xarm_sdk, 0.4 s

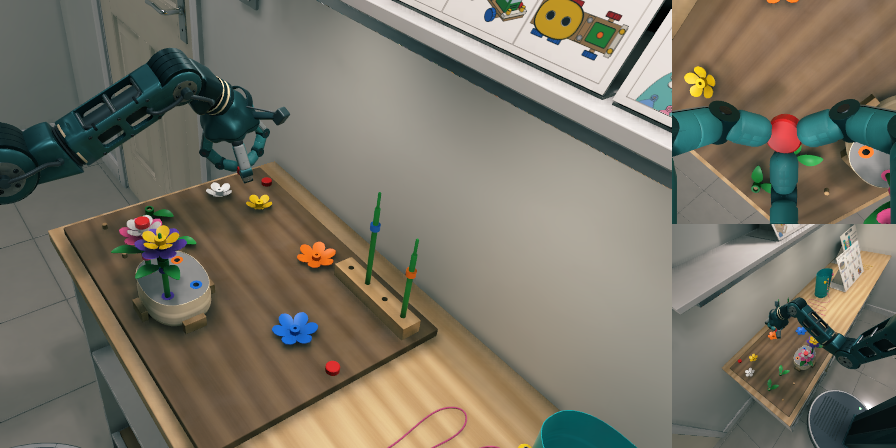R 562 -13 1026, 23 2 -97, -94 -25 -23, 18, tips 0 -18 137, 16 9 136, -14 8 136. Base. Camera 119 -850 1634, 49 62 -61, 82 -58 7
arm.set_servo_cartesian([562.5, -12.8, 1025.8, -166.9, -2.5, -75.8])
arm.set_gripper_position(104)
arm.move_thumb(0.0, -17.8, 136.5)
arm.move_index(15.7, 9.1, 135.9)
arm.move_middle(-14.0, 8.1, 136.3)
base.move(0.0, 0.0, 0.0)

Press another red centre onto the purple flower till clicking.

arm.set_servo_cartesian([466.8, -48.3, 1037.4, -166.2, -2.9, -75.2])
arm.set_gripper_position(20)
arm.move_thumb(0.0, -2.8, 124.6)
arm.move_index(-2.2, -4.9, 119.9)
arm.move_middle(3.0, -2.9, 120.3)
